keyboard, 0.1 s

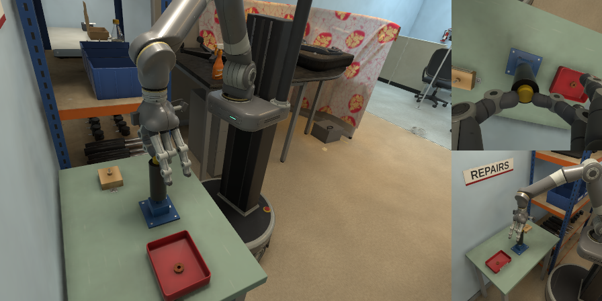R -143 431 615, 3 100 -4, 70 -5 -72, 18, tips 0 -24 157, 30 96 175, 0 18 159, -30 97 176. Camera 639, 6 53 85, 99 -12 0

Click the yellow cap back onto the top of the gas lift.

> r4 x16
